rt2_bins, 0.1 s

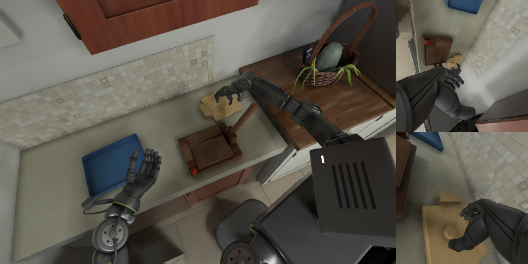R 643 -226 25, 0 0 -100, 83 56 0, 56, tips 12 5 104, 18 73 106, 3 74 105, -10 74 102, -23 75 91. L 438 258 390, 58 -68 44, -23 39 89, 55, tips 13 -6 104, 18 -73 106, 3 -74 105, -10 -74 102, -23 -76 91. Base. Camera 162 234 862, 43 -25 -87, -59 -80 -7

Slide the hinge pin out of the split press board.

0 128 128 128 128 128 128 77 128 128 128 128 128 128 128 128 128 128 128 128 128 128 128 130 128 125 115 131 132 79 128 128 128 128 128 128 128 128 128 128 128 128 128 128 128 128 128 128
